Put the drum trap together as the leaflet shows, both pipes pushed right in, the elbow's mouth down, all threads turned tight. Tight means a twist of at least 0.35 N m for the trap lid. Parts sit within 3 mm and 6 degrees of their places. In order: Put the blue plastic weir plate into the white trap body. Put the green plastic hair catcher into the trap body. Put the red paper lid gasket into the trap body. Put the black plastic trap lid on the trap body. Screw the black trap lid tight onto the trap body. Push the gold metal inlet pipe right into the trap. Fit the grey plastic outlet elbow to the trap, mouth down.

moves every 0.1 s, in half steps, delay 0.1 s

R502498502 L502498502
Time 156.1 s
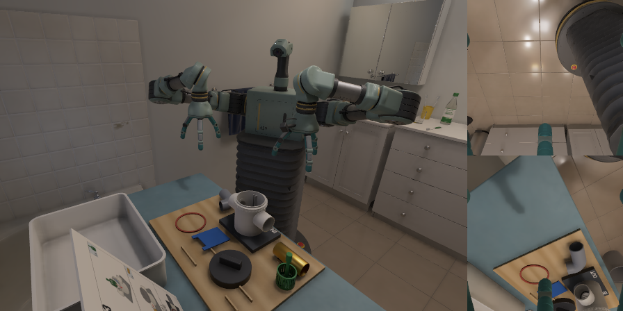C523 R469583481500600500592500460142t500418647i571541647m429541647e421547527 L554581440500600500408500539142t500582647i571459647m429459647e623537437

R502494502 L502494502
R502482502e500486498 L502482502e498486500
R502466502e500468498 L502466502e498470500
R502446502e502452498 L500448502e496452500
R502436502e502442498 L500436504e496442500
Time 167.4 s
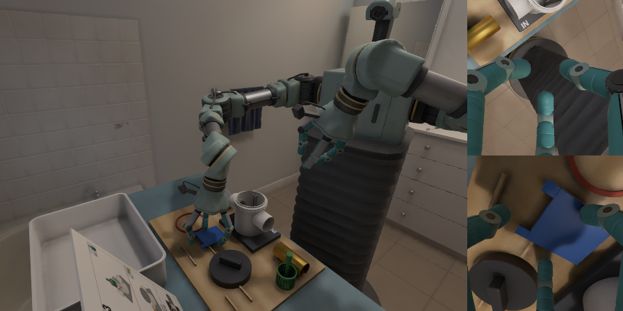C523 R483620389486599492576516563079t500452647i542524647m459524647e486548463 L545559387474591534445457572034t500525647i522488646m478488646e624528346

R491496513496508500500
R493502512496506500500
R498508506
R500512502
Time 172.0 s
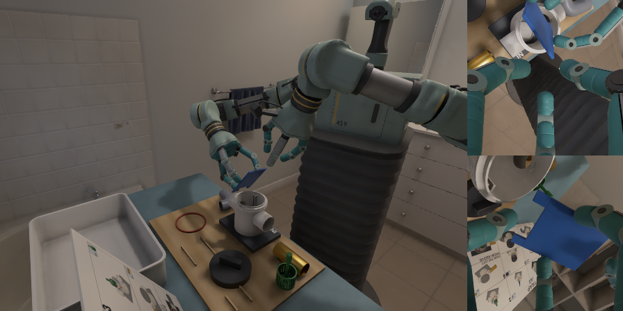C523 R509582402551553432539416463063t500462646i536519647m464519647e484566511 L524559391475591534445458572034t500525647i522488646m478488646e605526356

hold
R510498501500502494500i481498496m519497496
R506498500
Rm520497495
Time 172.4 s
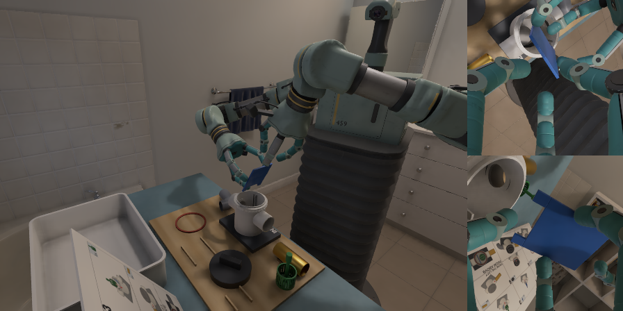C523 R513582403554548430529412462063t500462646i536519647m464519647e485568513 L523559391475591534445458572034t500525647i522488646m478488646e604526357

Ri480498495
Ri479497495m521497495
hold
Ri478497495m522497494 L500508506
L491528513
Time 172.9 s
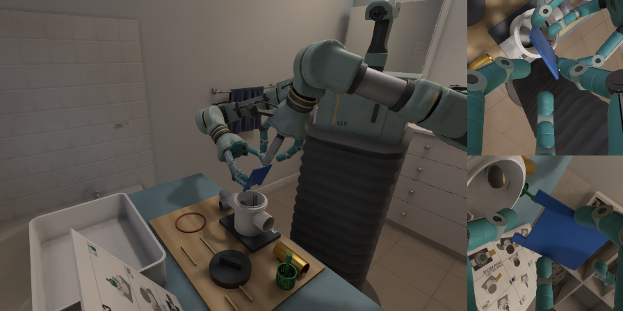C523 R513582403554548430529412462063t500462646i536519647m464519647e485568513 L522559391474591534445458572034t500525647i522488646m478488646e604526357

Ri477497494 L486546521500500498500
Rm523497493 L484556525
Ri476497494 L488550523
Ri476497493m524497493 L493532516
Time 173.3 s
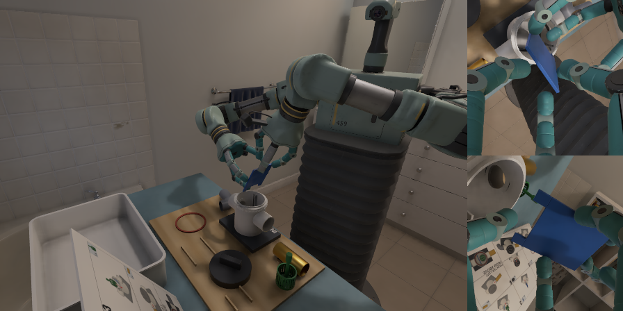C523 R513582403554548430529412462063t500462646i536519647m465519647e485568513 L520566394475591534444458572034t500525647i522488646m478488646e602529358

hold
Ri475496493m525497492
L504498500
Ri474496492
Ri473496492m526497492
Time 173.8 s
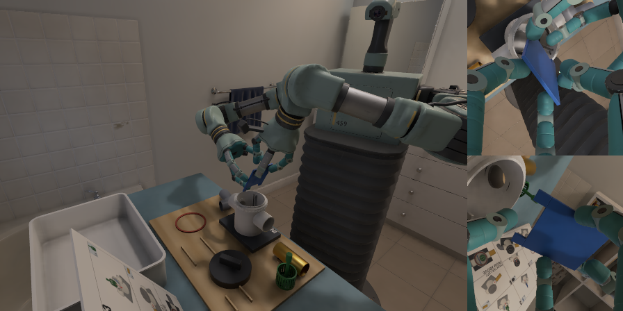C523 R513582403554548430529412462063t500462646i536519647m465519647e485568513 L519569395475591534444458572034t500525647i522488646m478488646e601532358

Lt500495500i496502501m504502501
Ri472496491m527497491
Lt500495500i496502500m504502500
Rm528497491 Lt500495500i495503500m505503500
Ri471496491 Lt500495500i495503500m505503500
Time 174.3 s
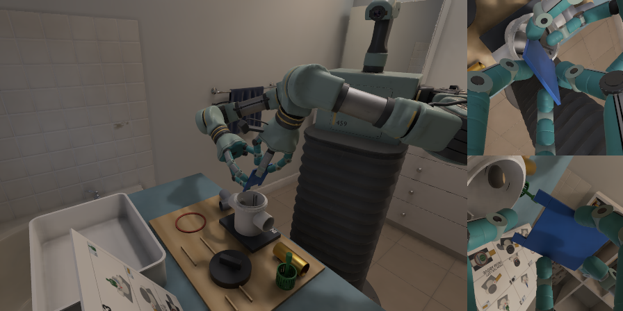C523 R513582403554548430529412462063t500462646i536519647m465519647e485568513 L519569395475591534444458572025t500520647i518490647m482490647e601532358

Lt500495500i495503500m505503500
Ri470495490m529497490 Lt500495500i495503500m506503500
Lt500495500i494503499m506503499
Ri469495489m530497490 Lt500495500i494503500m506503500
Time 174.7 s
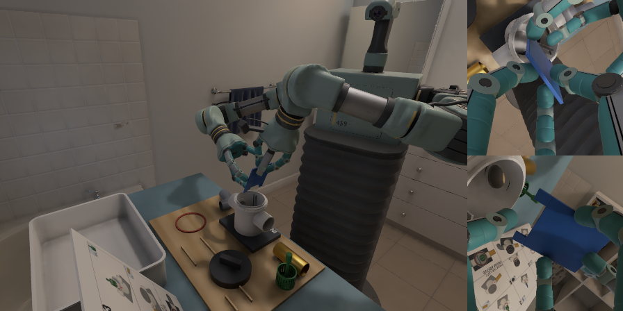C523 R513582403554548430529412462063t500462646i536519647m465519647e485568513 L519569395475591534444458572013t500514647i513493647m487493647e601532358

Lt500495499i494503499m506503499
Ri468495489m531496489 Lt500500499i500501499m505504499
Lt500500499m506504499
Lt500494498i494505497m505505497
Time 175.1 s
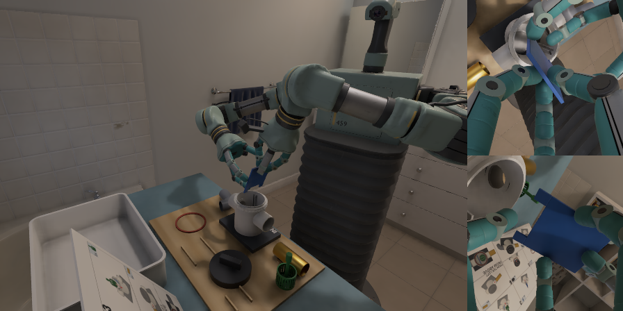C523 R513582403554548430529412462063t500462646i536519647m464519647e485568513 L519569395475591534444458572006t500512647i509494647m492494647e601532358

Ri467495488m532496489 Lt500489496i488507494m510507493
Lt500486494i485509492m513509490
Ri466495487m533496488
hold
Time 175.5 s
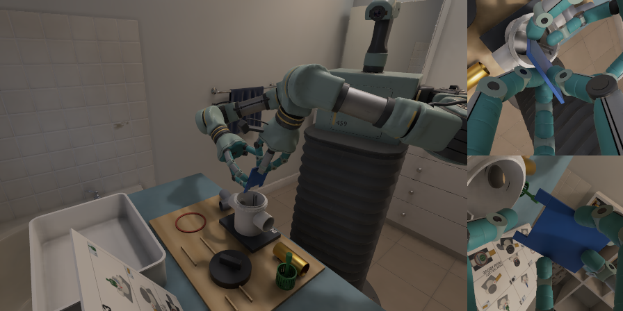C523 R513582403554548430529412462063t500462646i536519647m464519647e485568513 L519569395475591534444458572001t500510647i506495646m494495646e601532358

Rm534496488
Ri465494486
Rm535496487
Ri464494486
hold
Rm536496486
Rt500490500i471499489m529501490
Rt500482500i478504493m521506493
Rt500481500i483508495m516509495
Rt500487500i486509496m514509496
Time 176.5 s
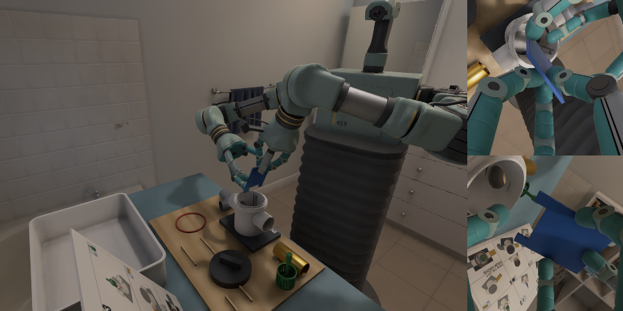C523 R513582403554548430529412462076t500447647i535522646m463524646e485568513 L519569395475591534444458572001t500510647i506495646m494495646e601532358

Ri490508497m511508497
Ri492508498m509507498
Ri494508498m506505499
Ri498505499m503503499 Li488509492
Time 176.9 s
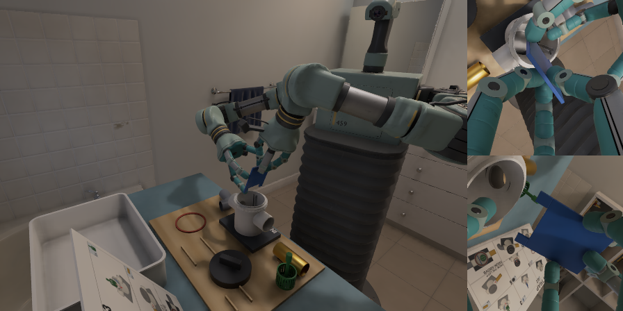C523 R513582403554548430529412462087t500441647i536531645m464532645e485568513 L519569395475591534444458572001t500510647i506495646m494495646e601532358

Ri501503500m501502500
Ri503501501m498501500
Ri506501501m495501501
Ri510499501m492500501
Ri511497501m489497501
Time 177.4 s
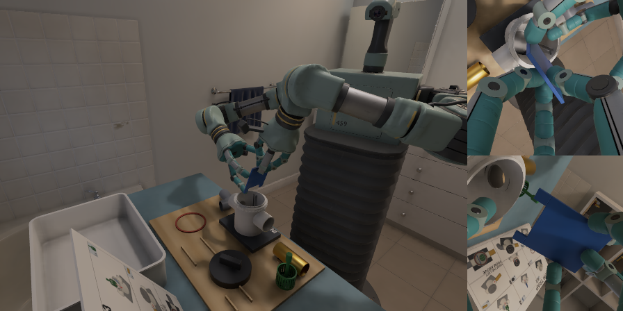C523 R513582403554548430529412462092t500441647i539534646m461534646e485568513 L519569395475591534444458572001t500510647i506495646m494495646e601532358

Ri510496501m489496501
Ri506497500
Rm496498500
hold
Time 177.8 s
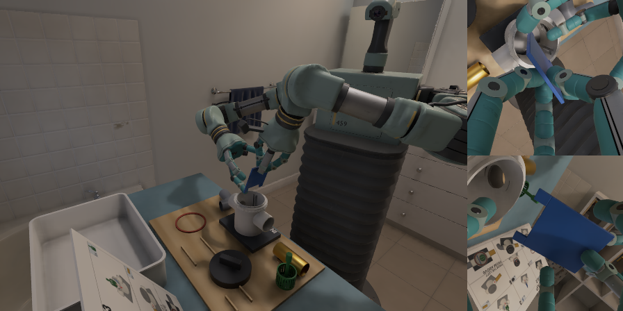C523 R513582403554548430529412462101t500441647i550530647m450530647e485568513 L519569395475591534444458572001t500510647i506495646m494495646e601532358

hold
R498494506
R491486517
R477476534
R464470551
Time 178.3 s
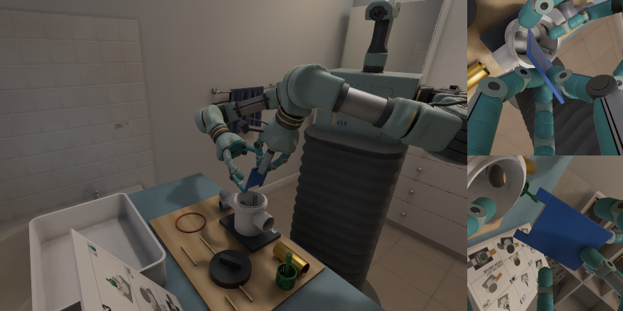C523 R511581405554548430529412462101t500441647i551530647m449529647e485567515 L519569395475591534444458572001t500510647i506495646m494495646e601532358

R447462562500496506500
R423458570499490518500
R403460557497480540500 L504504500504500502500
R393470530497464564500 L504518498508500507500
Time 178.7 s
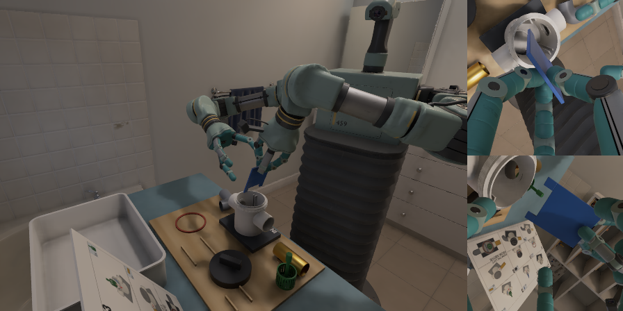C523 R500575415552551432537414464101t500441647i551530646m449529647e484560522 L519569395475591534444458572001t500510647i506495646m494495646e601532358

R396486500500450582500 L506532498511500509500
R403502481503440590500 L506542496513500511500
R414520473505432591500 L506544496513500513500
R428540477510426587500 L506542498513500513500
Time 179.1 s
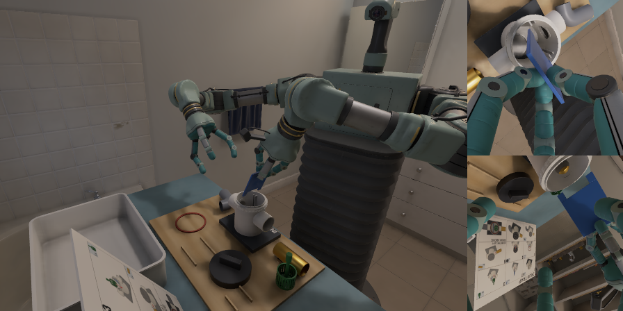C523 R484576414542573446578441481101t500441647i551530646m449529647e480552511 L519575395471587540447451569001t500510647i506495646m494495646e604540356

R441558480514420583500 L506534502511500511500
R453574484516414579500 L504520502
R461588485521410574500
R467598487525406566500
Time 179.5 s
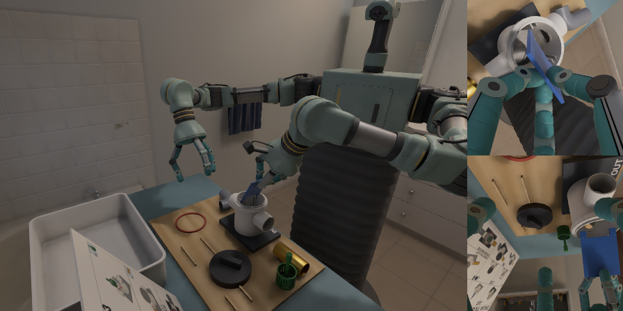C523 R475587412525591468596480518101t500441647i551530646m449529647e478546498 L519580395467584544449445566001t500510647i506495646m494495646e606546355

R473600488530408558500
R477594488530414550500
R483580491527426540500
R486562493524442528500
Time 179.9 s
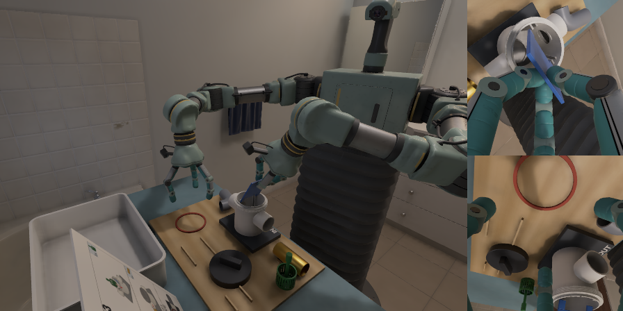C523 R470601411509599489583498556101t500441647i551530646m449529647e479544488 L519580395467583544449445566001t500510647i506495646m494495646e607546355

R492540497517460519500
R498520498
R500508500
hold
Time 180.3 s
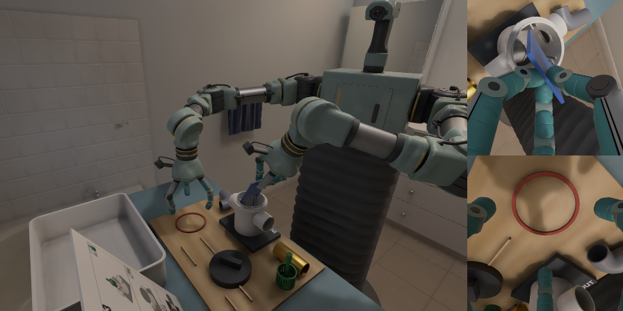C523 R468608410500600500569500573101t500441647i551530646m449529647e480544480 L519580395467583544449445566001t500510647i506495646m494495646e606546355

hold
hold
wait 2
Rt500497500i503501500m497502500 L499502508504500504500
L495508514508500505500
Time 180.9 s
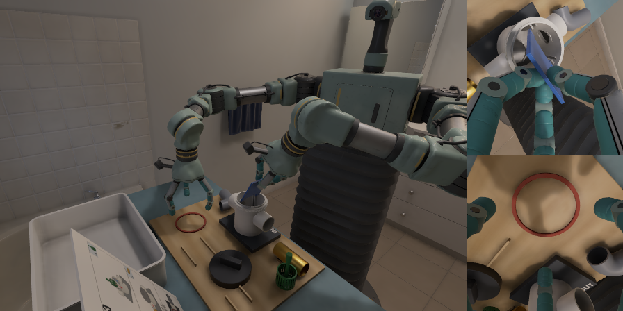C523 R468609410500600500569501573102t500440647i551530647m449529647e480544480 L519580395466583544449445566001t500510647i506495646m494495646e606546355

L495512514508500505500
L495512510
L500508506
L500506506
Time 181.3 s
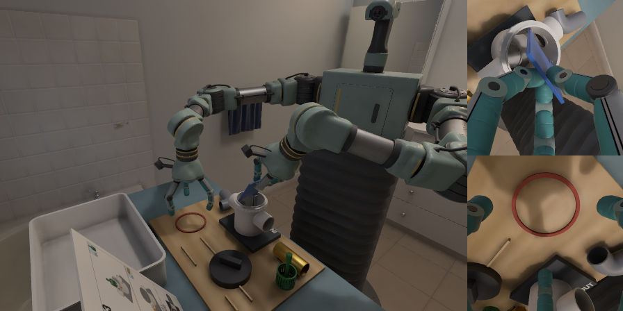C523 R468609410500600500569501573107t500438647i553531647m447531647e480544480 L518582397465581547450442564001t500510647i506495646m494495646e606550356

L497498510490500493500
L491492517479500484500
L484484525468500476500
L480484533462500471500
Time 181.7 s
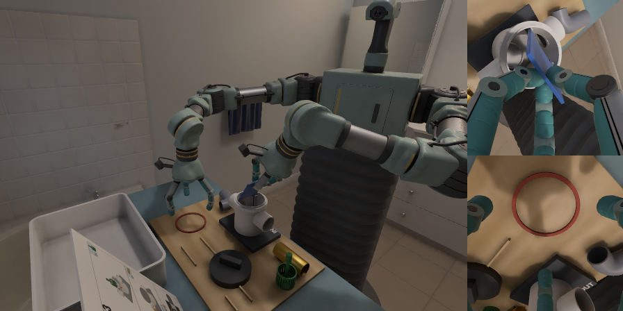C523 R468609410500600500569501573107t500438647i553531647m447531647e480544480 L517582398469585542448447567001t500510647i506495646m494495646e604547357

L477488534460500469500
L477494534460500469500
L482502531464500471500
L484508527468500478500
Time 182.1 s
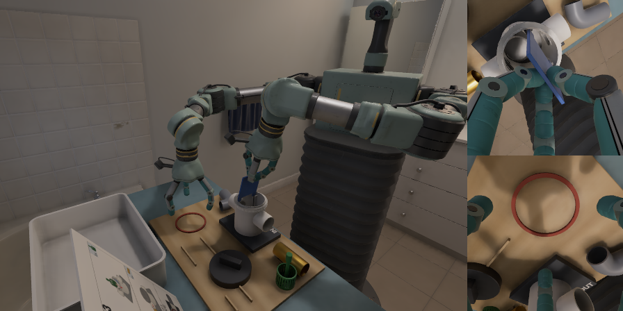C523 R468609411500600500569501573107t500438647i553531647m447531647e480544480 L514580402483596523442471576001t500510647i506495646m495495646e592533366

L491512517479500484500
hold
hold
hold
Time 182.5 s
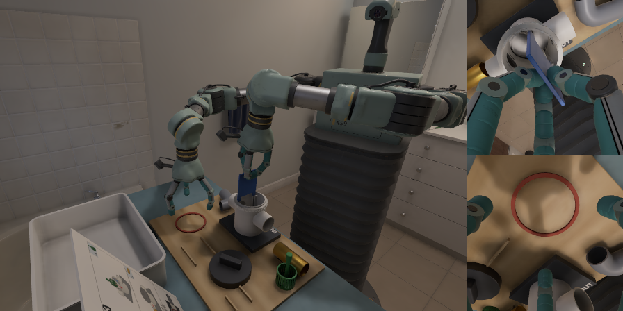C523 R468609411500600500569501573107t500438647i553531647m447531647e480544480 L512580405491599512440485578000t500510647i506495645m495495646e584526375

L504510500
hold
L504506502
L504494502
L504482500502500500500e502500500
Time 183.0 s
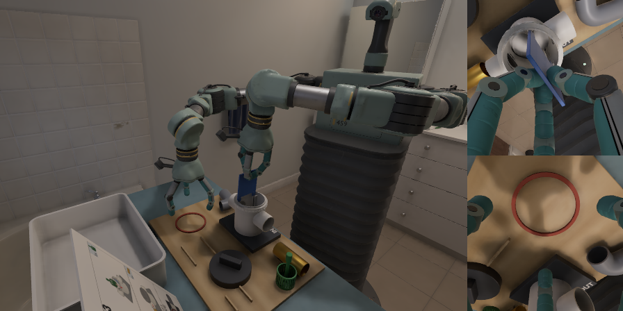C523 R468609410500600500569501573107t500438647i553531647m447531647e480544480 L512580405492599512440486578000t500510647i506495645m495495646e584526375

L511484491509500509500e516516477
L520488479521500518500
L530500470530500524500
L533506466534500527500
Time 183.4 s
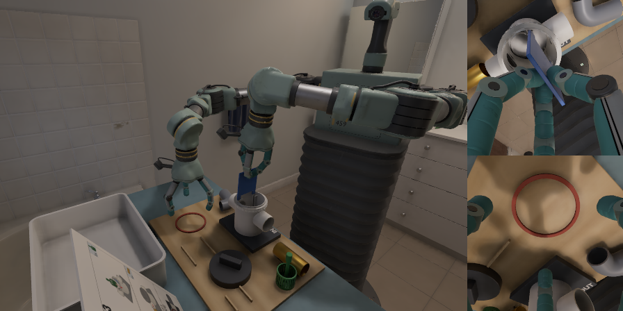C523 R468609411500600500569501573107t500438647i553531647m447531647e480544480 L513579403487598517441478577001t500510647i506495646m495495646e589530369

L533508464536500527500i488508492
L531510466536500527500
L531510466536500527500
L528510470534500527500
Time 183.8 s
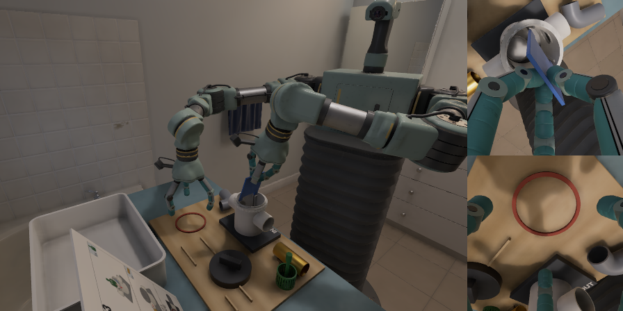C523 R468609410500600500569501573107t500438647i553531647m447531647e480544480 L517580398474590536445456571001t500510647i506495646m495495646e601542358

L522506478525500520500
L515502487
hold
hold
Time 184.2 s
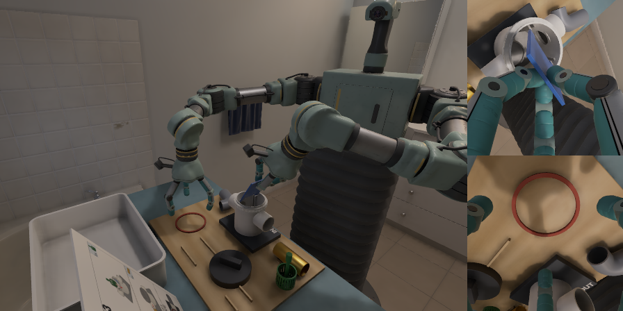C523 R468609410500600500569501573107t500438647i553531647m447531647e480544480 L519581395465581547451442564001t500510647i506495646m495495646e608549355

hold
hold
R504496500
hold
